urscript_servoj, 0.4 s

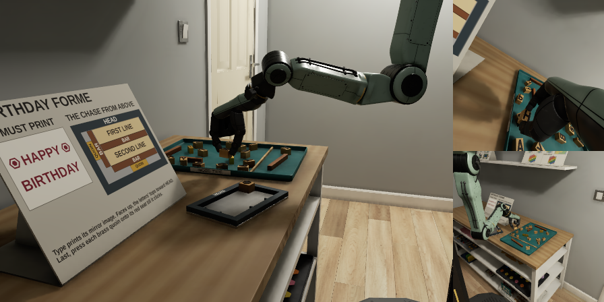R joints -39 1 103 -28 -73 45, 518 252 77, 7 -1 -100, 99 -8 7, 12, tips 20 35 148, 21 80 150, 8 53 78, -13 50 70. Torso joints 725. Base. Camera -53 1205 349, 50 -83 -24, -86 -51 0
servoj([-0.6861, 0.0162, 1.7923, -0.4959, -1.2812, 0.7778])
rq_move(229)
set_thumb([0.020, 0.035, 0.148])
set_index([0.021, 0.080, 0.150])
set_middle([0.008, 0.053, 0.078])
set_ring([-0.013, 0.050, 0.070])
set_torso([0.725])
set_base([0.000, 0.000, 0.0000])

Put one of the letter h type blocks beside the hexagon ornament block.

servoj([-0.9735, 0.0304, 1.7526, -0.6559, -1.3962, 1.0485])
rq_move(255)
set_thumb([0.020, 0.044, 0.146])
set_index([0.022, 0.071, 0.147])
set_middle([0.008, 0.054, 0.077])
set_ring([-0.014, 0.052, 0.067])
set_base([0.000, 0.000, -0.0001])
